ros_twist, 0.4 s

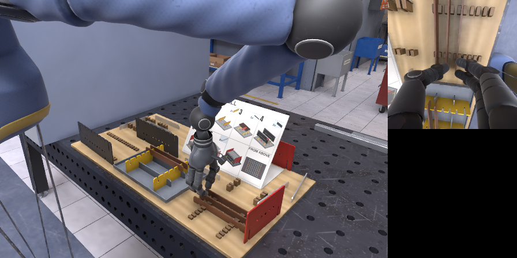R 409 -532 98, 9 -3 -100, -94 33 -9, 12, tips 0 -18 177, 15 17 178, -15 17 179. Base. Camera -388 -810 725, 83 34 -44, 38 -92 2

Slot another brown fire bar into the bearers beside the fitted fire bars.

twist: {linear: {x: -0.075, y: -0.133, z: -0.037}, angular: {x: -0.02, y: -0.02, z: -0.01}}
gripper: {position: 0.012}
thumb: {thumb_x: 0.000, thumb_y: 0.000, thumb_z: 0.000}
index: {index_x: 0.000, index_y: 0.000, index_z: 0.000}
middle: {middle_x: 0.000, middle_y: 0.000, middle_z: 0.000}
cmd_vel: {linear: {x: 0.000, y: 0.000}, angular: {z: 0.000}}
